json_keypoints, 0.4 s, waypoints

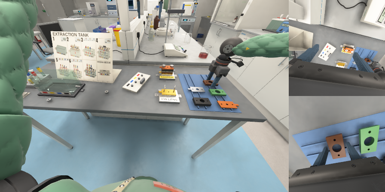R 684 -389 23, 0 0 -100, -100 0 0, 58. L 890 25 336, 0 0 -100, 0 -100 0, 110. Base. Camera 144 2 390, 72 5 -69, 7 -100 0
{"right": {"points": [684.8, -388.9, 143.2, 723.4, -389.3, 23.1, 645.6, -389.1, 23.4]}, "left": {"points": [890.7, 24.8, 455.5, 890.5, -40.0, 335.4, 890.5, 90.0, 335.7]}, "base": [0.0, 0.0, 0.000]}

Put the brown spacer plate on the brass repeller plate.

{"right": {"points": [684.4, -389.1, 143.1, 712.4, -389.6, 23.2, 656.7, -389.0, 23.1]}, "left": {"points": [891.3, 24.7, 455.5, 891.2, -40.2, 335.5, 891.2, 89.8, 335.6]}, "base": [-0.1, -0.4, 0.000]}
